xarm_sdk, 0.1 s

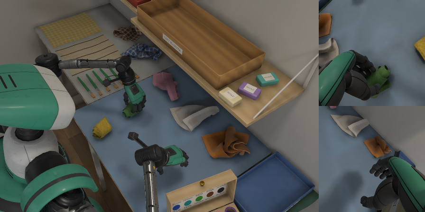R 441 -208 129, 1 0 -100, 99 11 1, 60, tips 15 9 124, 21 84 125, 4 84 125, -13 85 121, -27 87 109. L 503 175 52, -6 30 -95, -17 94 31, 29, tips 15 -24 124, 21 -69 125, 4 -69 126, -13 -69 122, -28 -71 110. Base. Camera 79 -652 1092, 38 54 -75, 82 -57 1
right.set_servo_cartesian([441.2, -208.1, 128.6, 179.7, 0.1, 96.5])
right.set_gripper_position(530)
right.move_thumb(15.2, 9.4, 124.3)
right.move_index(21.0, 84.2, 125.2)
right.move_middle(4.0, 84.4, 125.1)
right.move_ring(-12.9, 84.5, 121.2)
right.move_little(-27.2, 87.2, 109.2)
left.set_servo_cartesian([503.4, 175.1, 52.2, 162.0, -0.1, -169.8])
left.set_gripper_position(261)
left.move_thumb(15.2, -24.4, 124.0)
left.move_index(20.9, -68.8, 125.5)
left.move_middle(3.8, -68.9, 125.6)
left.move_ring(-12.6, -68.7, 121.8)
left.move_little(-27.8, -71.1, 109.6)
base.move(0.0, 0.0, 0.0)

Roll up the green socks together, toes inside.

right.set_servo_cartesian([441.1, -207.9, 128.7, 179.7, 0.1, 96.5])
right.move_index(20.9, 83.9, 125.1)
right.move_middle(4.0, 84.8, 125.1)
left.set_servo_cartesian([504.1, 172.3, 51.8, 161.7, 0.0, -169.9])
left.set_gripper_position(191)
left.move_thumb(15.1, -27.4, 124.0)
left.move_index(20.9, -63.8, 125.5)
left.move_middle(3.8, -62.9, 125.6)
left.move_ring(-12.6, -63.7, 121.8)
left.move_little(-27.8, -66.1, 109.6)
base.move(-0.2, 0.2, 0.0)
